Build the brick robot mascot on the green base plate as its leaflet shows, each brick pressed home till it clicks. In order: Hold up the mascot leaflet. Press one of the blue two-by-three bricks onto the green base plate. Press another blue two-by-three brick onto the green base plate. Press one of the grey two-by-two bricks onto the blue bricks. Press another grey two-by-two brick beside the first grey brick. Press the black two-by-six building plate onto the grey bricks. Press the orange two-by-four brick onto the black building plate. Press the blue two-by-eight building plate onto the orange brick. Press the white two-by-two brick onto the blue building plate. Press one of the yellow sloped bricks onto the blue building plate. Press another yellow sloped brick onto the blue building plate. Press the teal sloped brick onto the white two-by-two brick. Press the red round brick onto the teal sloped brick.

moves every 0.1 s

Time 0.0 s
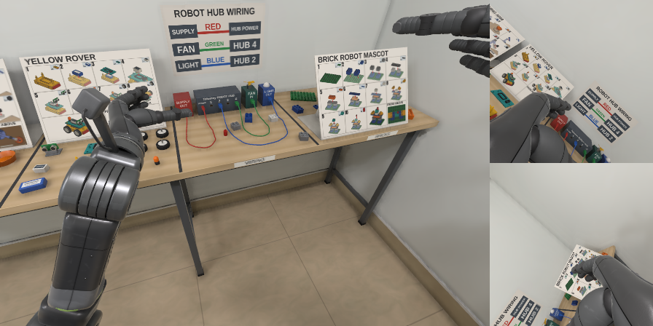C540 R556511325457511589590500543096t515488623i521606624m504606625r487607622l472604602e625534264 L460549353552508585584512448096t515512623i521394624m504394625r487393622l472396602e424616274 E499531

R499499499 L499499499
R499496498 L499495498
R499488496501500500500e497498505 L499488497501500500500e500489498
R499479495e496494507 L499478497e500480494
R499472496e495488506 L499471497e500472493
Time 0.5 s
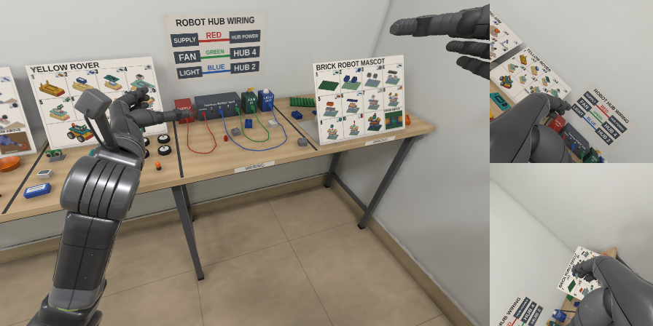C539 R556510326457510590590500544096t515488623i521606624m504606625r487607622l472604602e624539268 L460548355552507585584513448096t515512623i521394624m504394625r487393622l472396602e424617276 E499531

R499469497e494484505 L499469497e501470496
R499471499e495483503 L499472499e500471496
R499476500e497484501 L499477500e499474494
R499480501e498485499 L499480500e499477492
R499479500e497484500 L499479500e499476493
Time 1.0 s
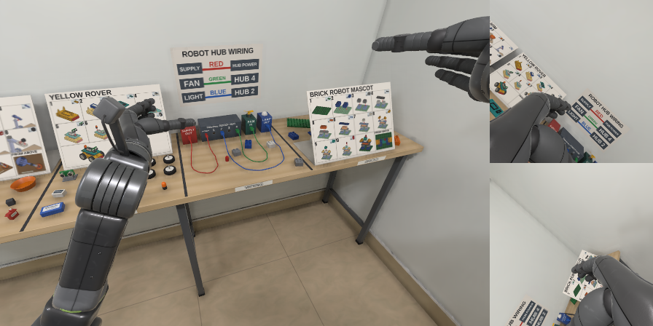C536 R556512334457510590590500544096t515488623i521606624m504606625r487607622l472604602e622544276 L460549363552507585584513448096t515512623i521394624m504394625r487393622l472396602e424617281 E499531

R499479500e497485501 L499479500e499476494
R499482501e497487501 L499483500e499478492
R499489502499500500500e498492501 L499491500499500500500e499485491
R499496501e499498501 L499498501e499493494
hold
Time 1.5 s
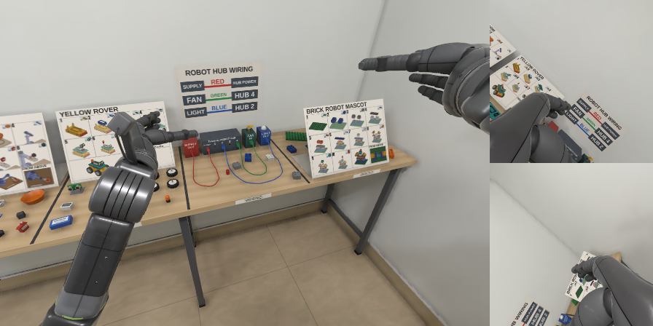C534 R556515339457511589590501544096t515488623i521606624m504606625r487607622l472604602e621548280 L460553367552508585584512448096t515512623i521394624m504394625r487393622l472396602e423617281 E499531

hold
hold
hold
hold
B503498501
B508494502
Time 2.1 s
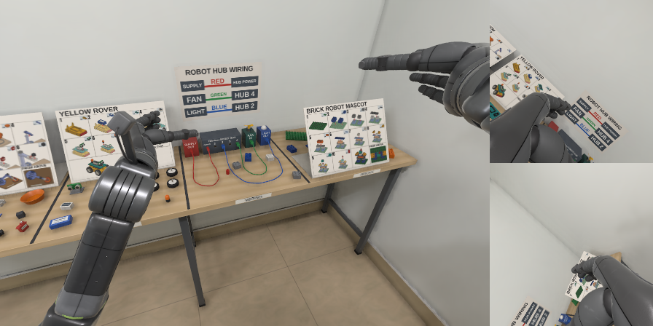C534 R556515338457511589590501543096t515488623i521606624m504606625r487607622l472604602e621548281 L460553367552508585584512448096t515512623i521394624m504394625r487393622l472396602e423617282 E499531

B514489503
B519485504
B525481506
B530477507
B534474508
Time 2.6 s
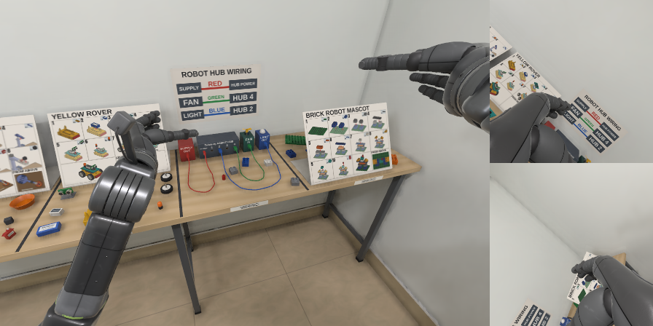C534 R556515338457511590590500543096t515488623i521606624m504606625r487607622l472604602e621548281 L460553367552508585584512448096t515512623i521394624m504394625r487393622l472396602e423617282 E499531

B539471509
B543467510
B547464511
B549463512
B552461512
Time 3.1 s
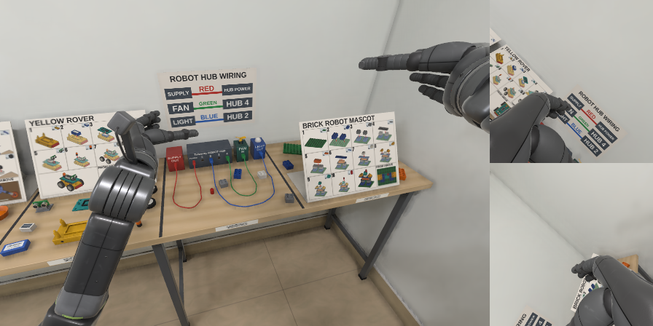C534 R556515338457511590590501543096t515488623i521606624m504606625r487607622l472604602e620548281 L460553367552508585584512448096t515512623i521394624m504394625r487393622l472396602e423617282 E499531

B554459512
B556458513
B557458514
L499499499 B558457514
B557457513
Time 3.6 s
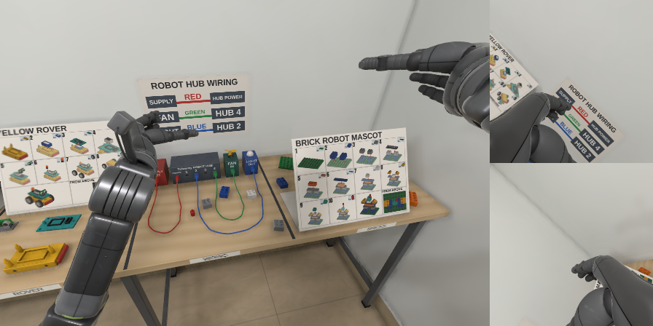C534 R556515338457511589590501543096t515488623i521606624m504606625r487607622l472604602e620548280 L460553367552508585584512448096t515512623i521394624m504394625r487393622l472396602e423617281 E499531

B555458513
B554459512
B553460512
B550462512
B546465511
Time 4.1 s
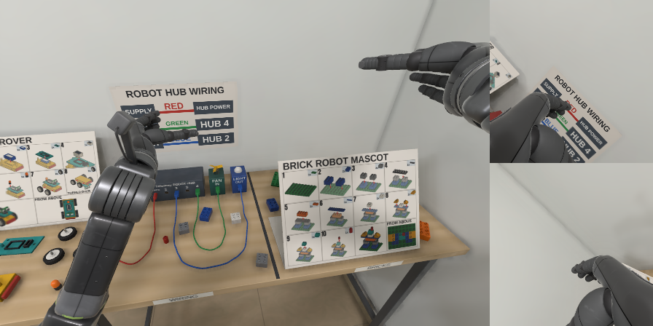C534 R556515338457511589590501543096t515488623i521606624m504606625r487607622l472604602e620548280 L460553367552508585584512448096t515512623i521394624m504394625r487393622l472396602e423617281 E499531

B543468510
B539471509
B535474508
B529478507
B524481506
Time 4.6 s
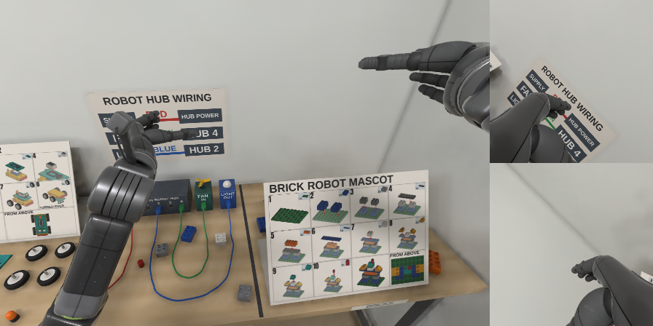C534 R556515338457511589590501544096t515488623i521606624m504606625r487607622l472604602e621548282 L459553367552508585584512448096t515512623i521394624m504394625r487393622l472396602e423617282 E499531

B519485505
B514489503
B508494501
hold
hold
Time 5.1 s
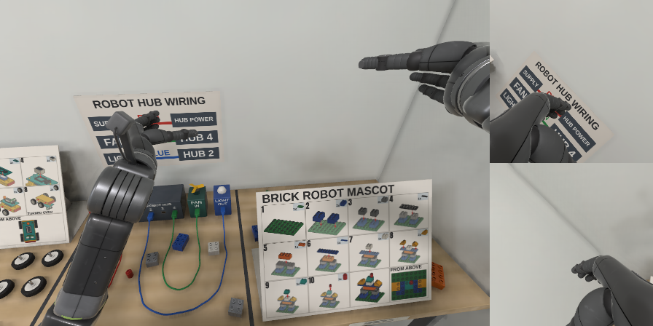C534 R556515338457511589590501544096t515488623i521606624m504606625r487607622l472604602e620548280 L459553367552508585584512448096t515512623i521394624m504394625r487393622l472396602e422617280 E499531

hold
hold
hold
R500499500 E498504
L499499499 E489521
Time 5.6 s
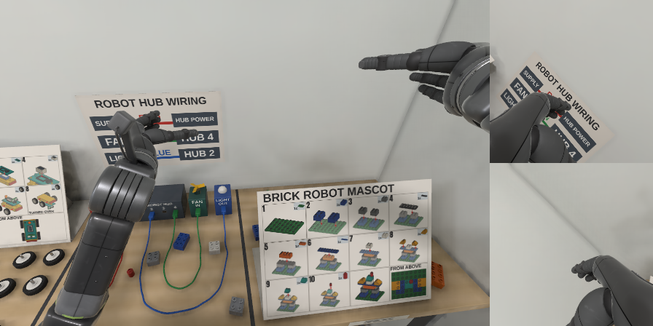C534 R556515339457511589590501544096t515488623i521606624m504606625r487607622l472604602e620548281 L459553367552508585584512448096t515512623i521394624m504394625r487393622l472396602e423617281 E498531

R498498498 E476543
E469556
E473548
hold
hold
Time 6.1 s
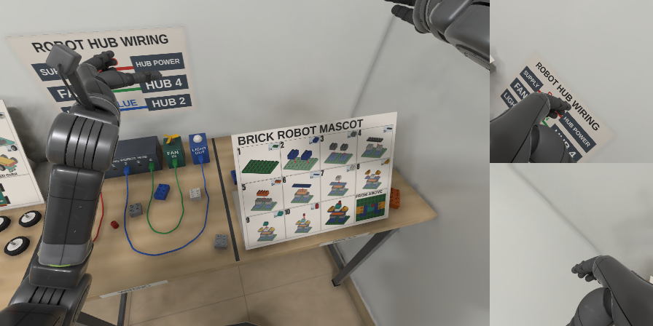C547 R542510346446511583584501554096t515488623i521606624m504606625r487607622l472604602e613543297 L442548363541508591590512459096t515512623i521394624m504394625r487393622l472396602e417613273 E491544

hold
hold
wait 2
R500499500 L501499499r500501500
R505499509497497498500 L510499499497503500500t500494501i500506501m500506500r500506500l500504502
R511498521494493496500 L522498499494507500500t500489501i500511501m500512500r500512500l500509504
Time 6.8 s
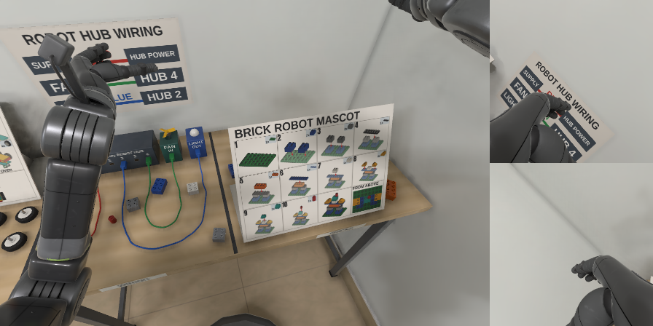C548 R541510348444513582583500556096t515488623i521606624m504606625r487607622l472604602e613544298 L443548363541509591590512458096t515511623i521396625m504395625r487395622l472396603e417612273 E491545

R519497533492490493500 L535497499491510501500t500489501i500512501m500512500r500512500
R523496540490487492500 L544497499489513501500t500487500i500512500m500512500r500512500e510483522
R525497544489486491500 L548497499488514501500t500488500i500511500m500512500r500512500l501505503e501474524
R524498544490486490500 L549497499488515502500t500488500i500511500m500512500r500512500l501510503e495467526
R522503543491486489500 L549497500487515503500t500487500i500511500m500512500r500512500l501513503e496464526
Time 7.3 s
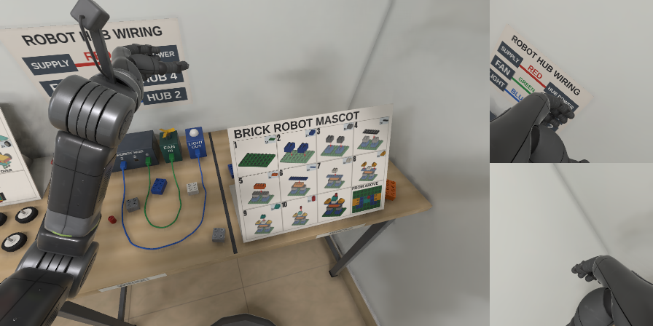C548 R550510366433532567571501571096t515488623i521606624m504606625r487607622l472604602e618546291 L462548362557523579580505441065t515493624i521414626m504413625r488413622l472406607e419602284 E491545

R520511541491486488500 L549498500487515504500t500495500i500502500m500501500r500505500e498462526
R518522537492486488500 L550497499488515504500t501481497i500509499m500504499r500504500l500507500e501460524
R516532531492487487500 L550498499488515504500t500499500i500503500m500504500r500503500l500503500e500456523
R512538523493487487500 L551497499488515505500t500495500i500505500m500504500l500503500e500451522
R507541516493487487500 L549498500488515506500t501482496i500513498m500509499e507455519
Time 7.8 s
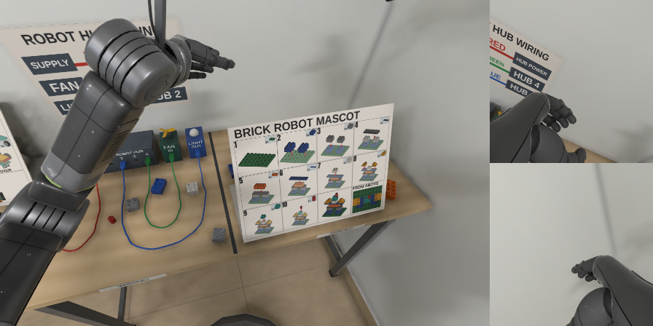C548 R560524384429557541550500587096t515488623i521606624m504606625r487607622l472604602e617548293 L491548361573544552561494421041t515480624i521424625m504423625r488423622l473420609e419581295 E491545

R503544511494486487500 L549498500488515506500t500503500i500499500m500501500e521464517
R501543508495487487500 L550499499489515506500i500497500e532473515
R501538505496489489500 L551502499490515507500t499514502
R500531502497491490500 L552504500490515508500
R499522500498494493500 L551508500490515508500e532469509
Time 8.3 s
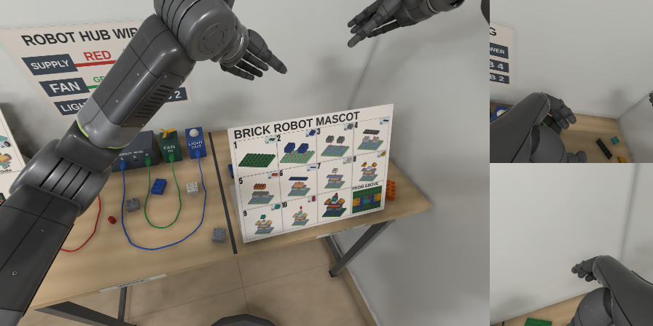C548 R562545388436574521531500595096t515488623i521606624m504606625r487607622l472604602e616552294 L517550361576561523540483410043t515482624i521424625m504424625r488423622l473421609e434567303 E491545

R498513499499496495500 L549512499491514508500e525461507
L544517500492514508500e522460504
L539522500492514509500e524465501
R499498498500500500500 L529526501493512508500e522472500
L519527501495509507500e517483499
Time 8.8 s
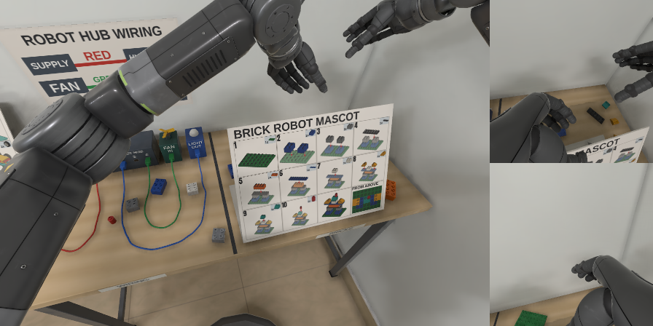C548 R561549388438577518527500596096t515488623i521606624m504606625r487607622l472604602e616553295 L539561360568573494521473406044t515483624i521424625m504424625r488423622l473421609e446550304 E491545

L509522501497507505500e510490499
R499498499 L502515499498505503500e506496500
L499508499e503499500
hold
L499499499500500500500
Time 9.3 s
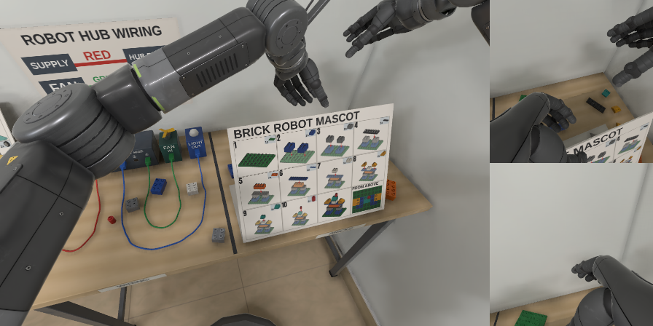C548 R561549388438577518527500596096t515488623i521606624m504606625r487607622l472604602e616553295 L541568360564576487515471406044t515483624i521424625m504424625r488423622l473421609e448547304 E491545

hold
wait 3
R498497498 L498498498
R498497497
L498498498
hold
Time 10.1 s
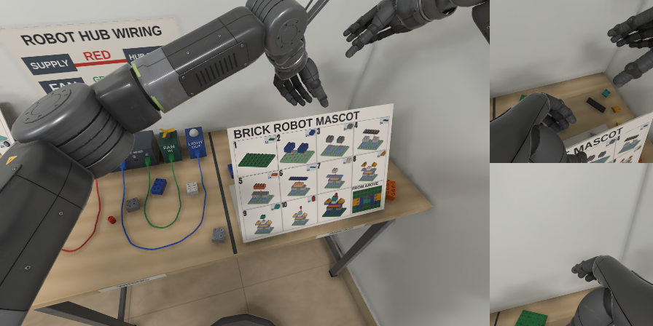C548 R561548387438577518527500596096t515488623i521606624m504606625r487607622l472604602e616553295 L541568360564576487515471406044t515483624i521424625m504424625r488423622l473421609e448547304 E491545

hold
L499506497e498499500
L499514496e495498500
L500519493e494497500
L501519490e495495500
L501517489e496494500
